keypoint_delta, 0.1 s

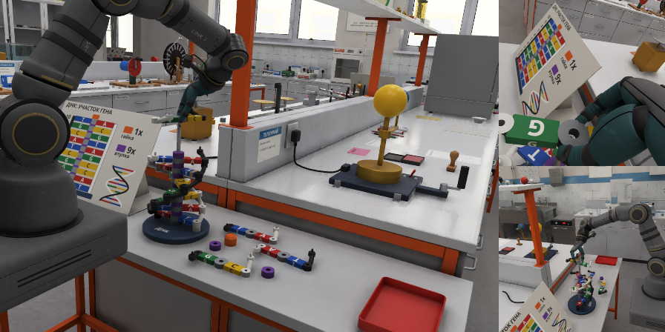R -157 181 1048, -41 90 -13, -31 0 95, 14, tips 13 20 104, 13 57 105, 5 37 58. Base. Camera 487, 2 27 96, 100 -7 0

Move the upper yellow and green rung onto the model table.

R514459489494500516503500490t501512497i502489497m500500499 B500500500
